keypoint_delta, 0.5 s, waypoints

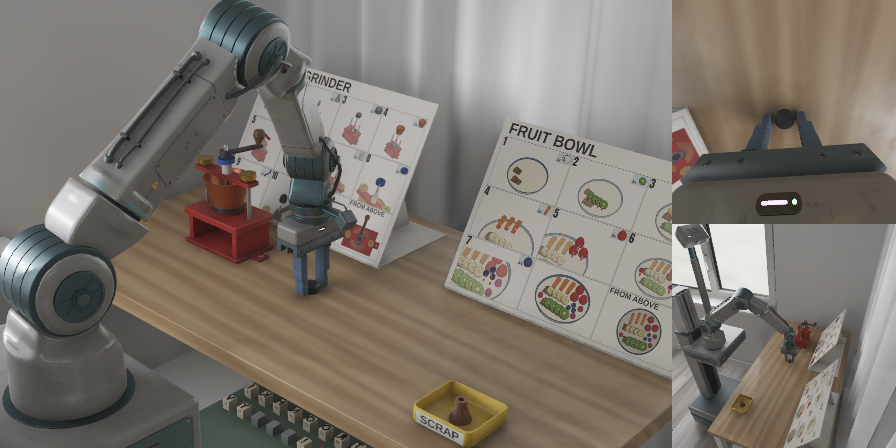R -36 843 1617, 1 100 0, -69 1 -73, 37. Camera 858, 0 41 91, 100 -1 0

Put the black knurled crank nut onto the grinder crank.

R500490500486501486514500514
